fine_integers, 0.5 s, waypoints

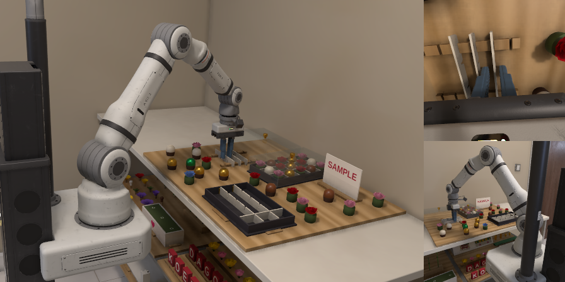R 576 218 821, 0 0 -100, -100 0 0, 16. Base. Camera -265 -1177 1404, 46 83 -31, 88 -47 6
57558,21808,82072,-22222,22179,-62,1620,0,0,0

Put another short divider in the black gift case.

57580,21808,81464,-22211,22169,-71,20,-1,-2,-2
